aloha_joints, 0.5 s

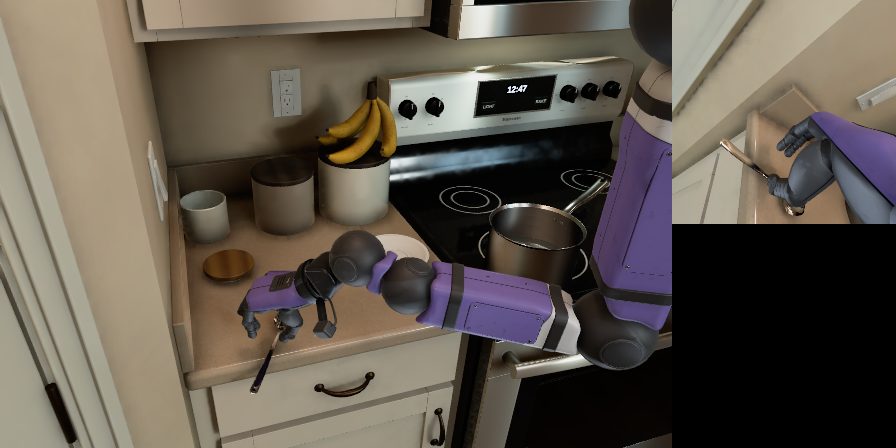R joints 29 -8 113 17 -56 -22, 375 -262 45, 5 -27 -96, 87 -46 17, 34, tips 15 24 122, 23 73 123, 7 73 123, -8 31 78, -18 32 70. Torso joints 514. Base. Camera 448 371 606, -25 -83 -50, -96 29 0
[0.503, -0.145, 1.968, 0.288, -0.976, -0.382, 0.37, 0.015, 0.024, 0.122, 0.023, 0.073, 0.123, 0.007, 0.073, 0.123, -0.008, 0.031, 0.078, -0.018, 0.032, 0.070, 0.514, 0.000, 0.000, 0.000]

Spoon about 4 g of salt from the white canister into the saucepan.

[0.490, -0.341, 2.031, 0.174, -0.512, -0.272, 0.38, 0.015, 0.023, 0.122, 0.023, 0.073, 0.124, 0.006, 0.073, 0.123, -0.008, 0.031, 0.078, -0.018, 0.032, 0.071, 0.514, 0.000, 0.000, 0.000]
